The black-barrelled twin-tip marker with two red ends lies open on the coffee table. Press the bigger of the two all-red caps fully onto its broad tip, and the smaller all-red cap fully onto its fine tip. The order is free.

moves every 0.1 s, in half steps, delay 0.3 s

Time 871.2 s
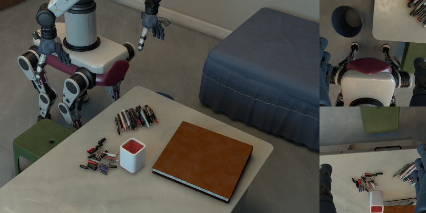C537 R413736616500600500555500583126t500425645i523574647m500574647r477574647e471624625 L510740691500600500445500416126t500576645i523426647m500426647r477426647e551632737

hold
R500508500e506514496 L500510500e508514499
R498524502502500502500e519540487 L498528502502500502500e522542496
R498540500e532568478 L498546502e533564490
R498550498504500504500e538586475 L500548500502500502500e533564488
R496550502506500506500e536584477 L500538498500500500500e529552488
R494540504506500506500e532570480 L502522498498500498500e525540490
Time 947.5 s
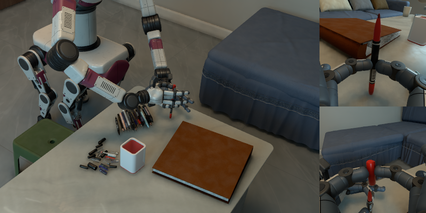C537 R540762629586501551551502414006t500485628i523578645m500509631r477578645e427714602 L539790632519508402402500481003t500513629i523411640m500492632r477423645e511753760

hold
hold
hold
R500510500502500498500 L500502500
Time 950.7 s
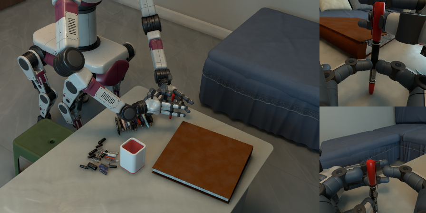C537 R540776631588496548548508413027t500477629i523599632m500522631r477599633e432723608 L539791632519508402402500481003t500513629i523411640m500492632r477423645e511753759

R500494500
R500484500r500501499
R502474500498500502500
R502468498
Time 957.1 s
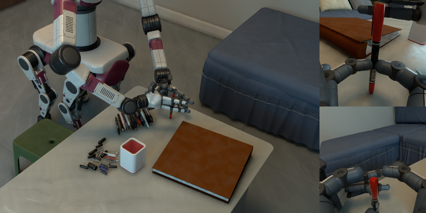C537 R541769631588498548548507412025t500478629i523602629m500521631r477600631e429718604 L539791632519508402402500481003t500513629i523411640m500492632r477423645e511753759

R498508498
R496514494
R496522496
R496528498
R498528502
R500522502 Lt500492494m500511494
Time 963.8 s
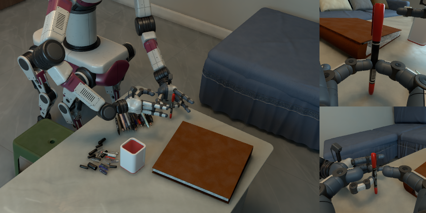C537 R520768620588498548548507412026t500477629i523603629m500521630r477599632e414711601 L539790632519508402402500481003t500513629i523411640m500492632r477423645e502755758

L496486506534504499500e630464528
L495490510538502501500e646444511
L495496512538502501500e631432490
L495500512538504499500e606430474
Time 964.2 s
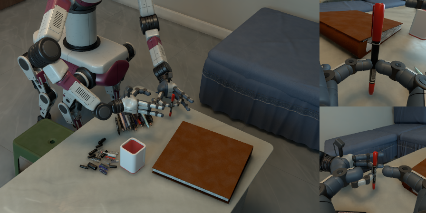C537 R516766618588498548548507412026t500477629i523603629m500521630r477599632e411709600 L539788632519521404402503481003t500513629i523411640m500492632r477423645e512754762

R500500500 L497502510540504499500e583432464
L495506510540504501500
L493508508540504501500
L493508508540504499500
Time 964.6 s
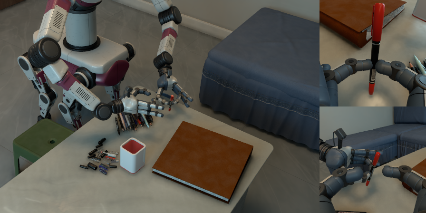C537 R516766618588498548548507412026t500477629i523603629m500521630r477599632e411709600 L538788635518548414402508484003t500513629i523411640m500492632r477423645e541738760

L493510508540504499500
L493512508538504501500
L494514506538504501500
L493514508538502499500
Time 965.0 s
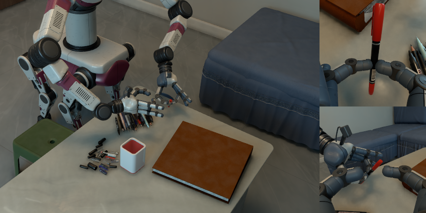C537 R516766618588498548548507412026t500477629i523603629m500521630r477599632e411709600 L537790637517568428401512488003t500513629i523411640m500492632r477423645e548730753

L493514508538502499500e488476447
L493514508538502501500
L495512508538502501500
L495514508538502499500
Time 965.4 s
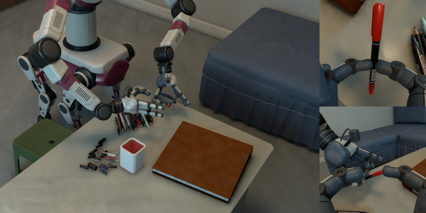C537 R516766618588498548548507412026t500477629i523603629m500521630r477599632e411709600 L535793639516584449401515494003t500513629i523411640m500492632r477423645e549722742

L495514508538502499500
L493516508538502499500
L494520506534502501500
L494528504526502500500
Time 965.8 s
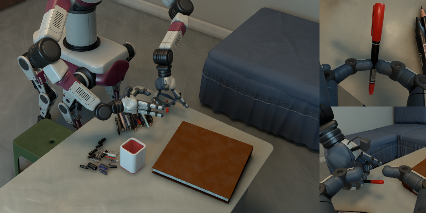C537 R516766618588498548548507412026t500477629i523603629m500521630r477599632e411709600 L534797642515596477401516501003t500513629i523411640m500492632r477423645e543717727

L496534504516502499500
L500532502
L500526500
L500518500
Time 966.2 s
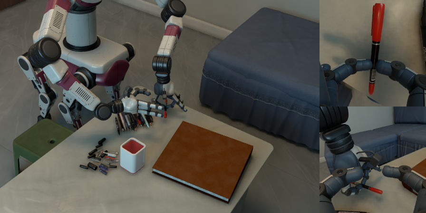C537 R516766618588498548548507412026t500477629i523603629m500521630r477599632e411709600 L533801643515599497401515505003t500513629i523411640m500492632r477423645e535716719

L500510500
hold
hold
Lt500494496m500508496
